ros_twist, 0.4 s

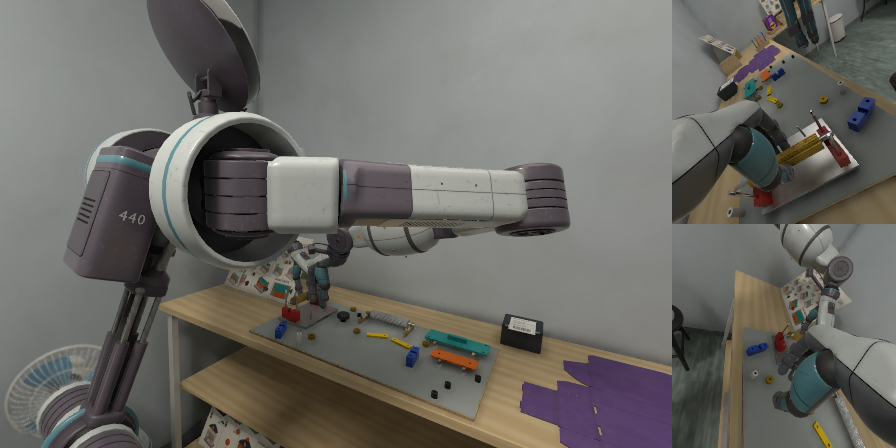R 460 40 176, -1 0 -100, 37 93 0, 29, tips 21 33 153, 30 83 155, 6 82 154. L 615 269 94, 0 0 -100, -17 99 0, 23, tips 22 -37 153, 30 -80 154, 6 -81 155. Camera -242 -659 550, 73 67 -14, 68 -73 4

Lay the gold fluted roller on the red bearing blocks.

right_twist: {linear: {x: 0.001, y: -0.001, z: 0.000}, angular: {x: 0.00, y: 0.00, z: 0.00}}
right_gripper: {position: 0.029}
right_thumb: {thumb_x: 0.000, thumb_y: 0.000, thumb_z: 0.000}
right_index: {index_x: 0.000, index_y: 0.000, index_z: 0.000}
right_middle: {middle_x: 0.000, middle_y: 0.000, middle_z: 0.000}
left_twist: {linear: {x: -0.004, y: -0.007, z: -0.009}, angular: {x: 0.00, y: -0.03, z: 0.00}}
left_gripper: {position: 0.008}
left_thumb: {thumb_x: 0.000, thumb_y: 0.000, thumb_z: 0.000}
left_index: {index_x: 0.000, index_y: 0.000, index_z: 0.000}
left_middle: {middle_x: 0.000, middle_y: 0.000, middle_z: 0.000}
